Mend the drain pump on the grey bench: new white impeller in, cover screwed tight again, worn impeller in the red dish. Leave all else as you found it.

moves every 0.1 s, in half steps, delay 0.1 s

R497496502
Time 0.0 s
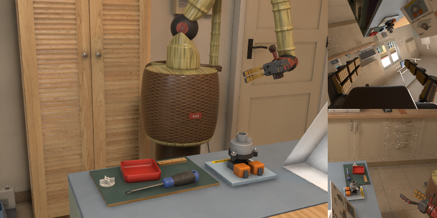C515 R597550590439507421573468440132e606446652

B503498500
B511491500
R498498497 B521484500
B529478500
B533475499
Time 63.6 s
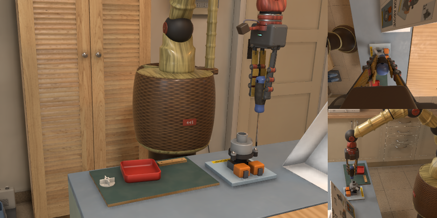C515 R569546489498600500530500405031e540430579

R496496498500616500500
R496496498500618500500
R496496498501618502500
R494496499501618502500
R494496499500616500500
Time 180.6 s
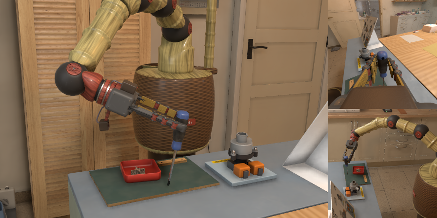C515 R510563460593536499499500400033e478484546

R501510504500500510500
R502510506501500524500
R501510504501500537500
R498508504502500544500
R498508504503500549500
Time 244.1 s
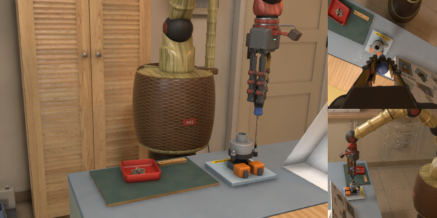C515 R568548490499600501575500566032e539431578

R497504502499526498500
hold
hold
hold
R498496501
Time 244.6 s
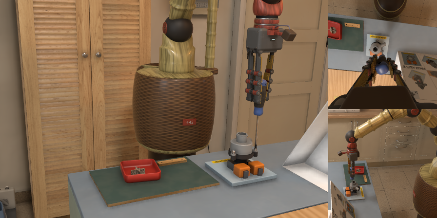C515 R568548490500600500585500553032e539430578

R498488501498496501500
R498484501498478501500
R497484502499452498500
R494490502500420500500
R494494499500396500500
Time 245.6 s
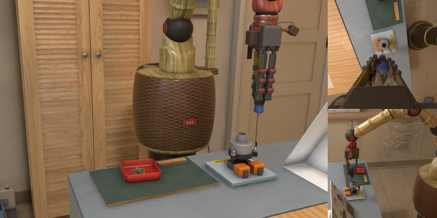C515 R568547489500600500457500590032e538430579

R499496498499382498500
R500496500499384498500
R500496500500384500500
R500496500500382500500
R501496502500382500500
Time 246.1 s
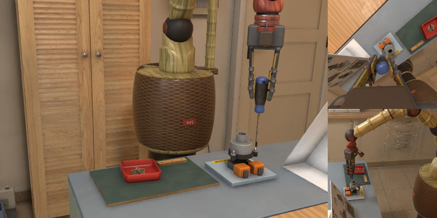C515 R569546488500600500400500502032e539430578

R500496503499382498500
R500496503499382498500
R501496504500384500500
R501496504500384500500
R501498504500382500500
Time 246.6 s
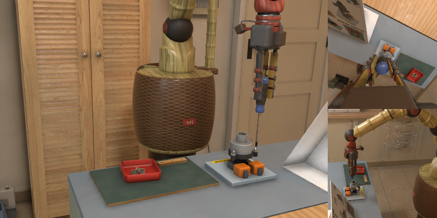C515 R569546489500600501454501411032e539430578

R498498504499382498500
R498496504499382498500
R497496505500388500500
R497500505500408500500
R498504504499432498500
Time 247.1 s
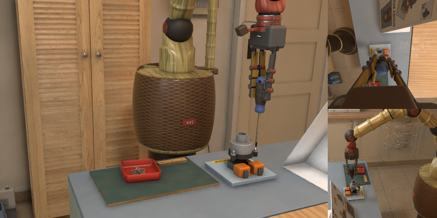C515 R570547489500600501552501415032e539430578

R497504502499462498500
R497504502500490500500
R497506502500512500500
R498506501500528500500
R498504501500544500500
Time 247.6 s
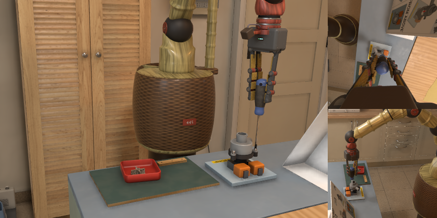C515 R569548489499600501558501418032e540431578

R499504498499558498500
R497504500499582498500
R499504498499606498500
R498504497499616498500
R496504498500618500500
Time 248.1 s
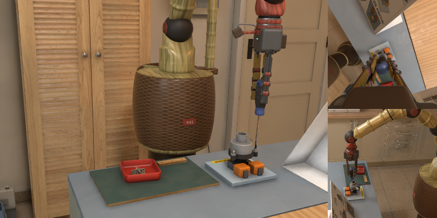C515 R570548489500600501480501402032e540432577

R494504499499618498500
R496504501499618498500
R494504502500618500500
R494502502500616500500
R494504502500616500500
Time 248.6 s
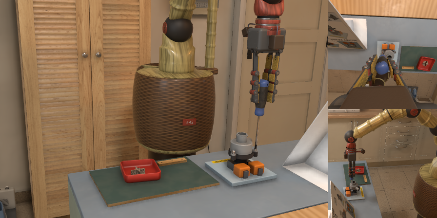C515 R569548488500600500407500462032e539431577

R495504504500618500500
R495502504499618498500
R495502504499618498500
R497504505499618498500
R497504505499618498500
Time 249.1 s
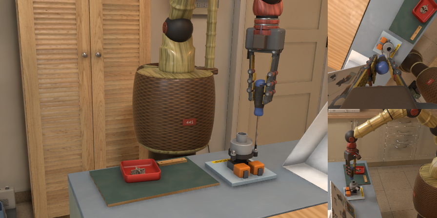C515 R568549488499600500432500573032e539431577

R497502505499618498500
R498502504499618498500
R499502506499618498500
R501504504497618500500
R501504504497618500500
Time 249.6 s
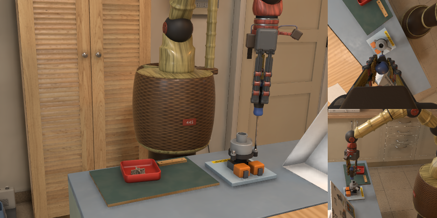C515 R568549489499600500534500594032e539431578

R501502504500612500500
R500502503500584500500
R498504504499552498500
R498504504499526498500
hold
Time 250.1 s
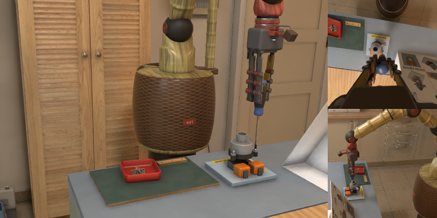C515 R568549490499600500584501554032e539431578

hold
R497496502500500500500
R497488502500496500500
R497484502500478500500
R496484501500452500500
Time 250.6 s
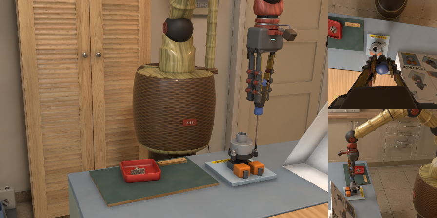C515 R568547490499600500581501559032e539430579

R496490501500420500500
R494496499500396500500
R496498498500386500500
R496496498500384497500
R497496500500382497500
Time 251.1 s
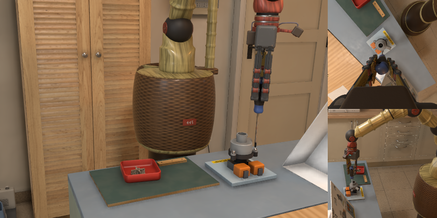C515 R568547489499600500500500600032e539430579

R497496500499382498500
R499496498500384500500
R499496498500384500500
R499496498500382500500
R500496500499382498500
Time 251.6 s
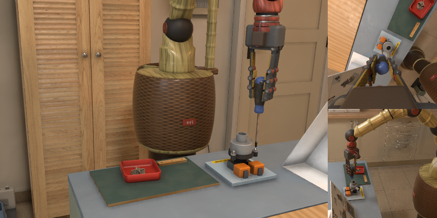C515 R568547488500600500410500544032e538430578

R501496502499384498500
R501496502500384500500
R501496502500382500500
R501496502500382500500
R500496503499382498500
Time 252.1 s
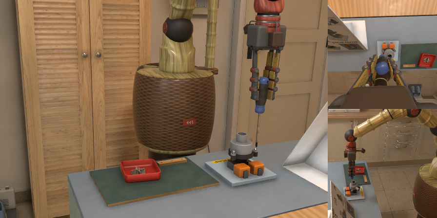C515 R569547488500600500420501440032e539431578

R500496503499382498500
R498496504499384498500
R499496506500384500500
R499496506500382500500
R498498504500386500500
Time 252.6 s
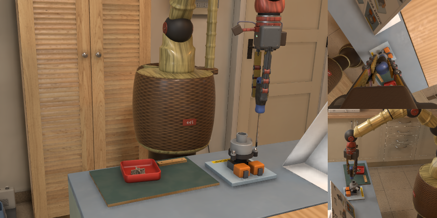C515 R570547489500600501507501400032e539431578

R497500505499408498500
R495502504499432498500
R497504502500464500500
R497506502
R498506501500512500500
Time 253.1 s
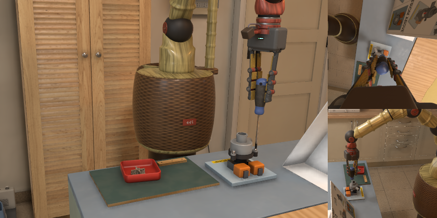C515 R569548489499600501565501424032e539431578

R498506501500528500500
R498508501500540500500
R497506500499554498500
R497506500499576498500
R497506500500596500500
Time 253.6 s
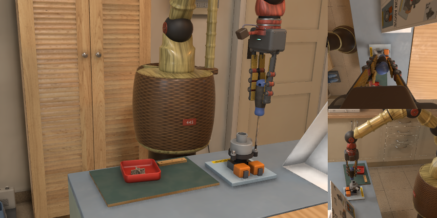C515 R569549489500600501526501404032e540432577

R497506500500604500500
R497506500499606498500
R496506501499606498500
R496506501500606500500
R494506502500608500500
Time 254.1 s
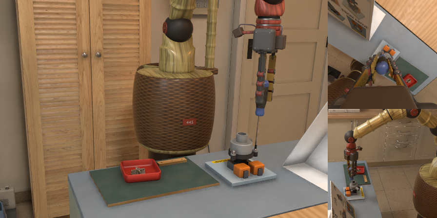C515 R569549488500600500435500424032e539432577

R494506502500608500500
R494506502500608500500
R495506504500604500500
R495506504499580498500
R497506505499552498500
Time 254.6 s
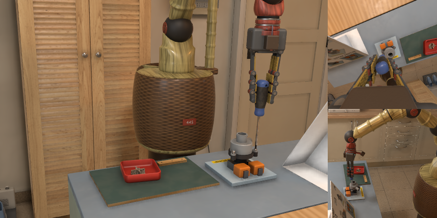C515 R569549488500600499400500501032e539432577

R497506505502528499500
hold
hold
R497488502500498500500
R499474498500484500500
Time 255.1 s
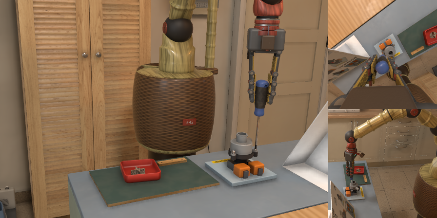C515 R569549488500600499401501511032e539432577

R496464495500460500500
R495468497502436499500
R495472497502414499500
R494472492500398500500
R489476486500388500500
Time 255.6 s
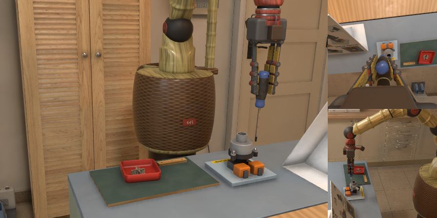C515 R568541486501600500415501447032e538430578

R484482482500386500500
R480488478499386498500
R477492477499384498500
R475494487499384498500
R471496495499384498500
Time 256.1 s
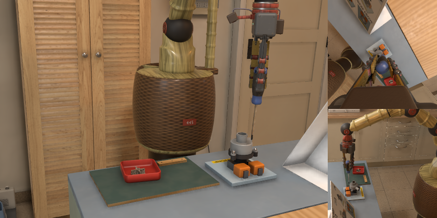C515 R563539481500600501507501400032e536432575

R467498503497384500500
R463500508497386500500
R466502512500392500500
R467506510500398500500
R474508505500412500500
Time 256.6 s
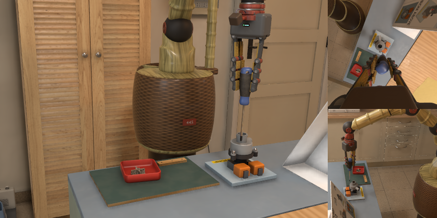C515 R554540482500600501590501456032e532430576

R481506505500430500500
R487504505500452500500
R492502506500470500500
R495500504500484500500
hold
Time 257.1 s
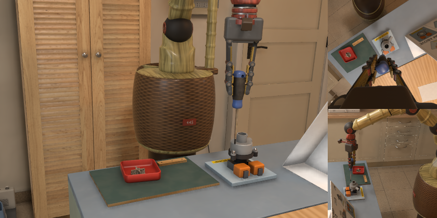C515 R551542483499600501600501496032e531430576

R498496501
hold
hold
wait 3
R500510503
R498524504501500502500
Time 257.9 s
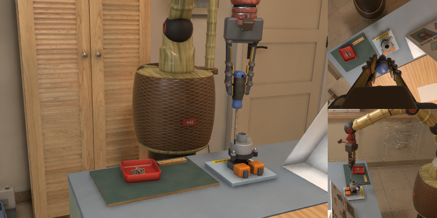C515 R551543483499600501600501496032e531430576

R498522504
R498512501
R500506503
R498506504
R498504501500506500500
